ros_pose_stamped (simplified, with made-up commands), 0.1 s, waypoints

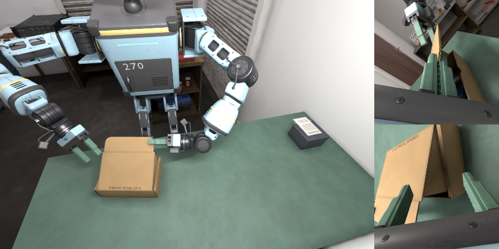R 485 -214 137, 42 53 -74, -7 -79 -60, 74. L 459 23 155, -13 -99 0, -46 6 -89, 2. Base. Camera 884 132 701, -68 6 -73, 11 99 -1
right_pose: {position: {x: 0.4849, y: -0.2141, z: 0.1366}, orientation: {x: -0.927, y: 0.100, z: -0.194, w: 0.304}}
right_gripper: {position: 0.0739}
left_pose: {position: {x: 0.4593, y: 0.0226, z: 0.1553}, orientation: {x: 0.126, y: -0.697, z: 0.673, w: 0.212}}
left_gripper: {position: 0.0017}
base: {forward: 0.0000, left: 0.0000, turn_left: 0.000}

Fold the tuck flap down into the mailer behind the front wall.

right_pose: {position: {x: 0.4965, y: -0.1999, z: 0.1361}, orientation: {x: -0.928, y: 0.084, z: -0.120, w: 0.344}}
left_pose: {position: {x: 0.4602, y: 0.0226, z: 0.1559}, orientation: {x: 0.129, y: -0.695, z: 0.674, w: 0.213}}
left_gripper: {position: 0.0000}
base: {forward: 0.0000, left: -0.0002, turn_left: 0.000}
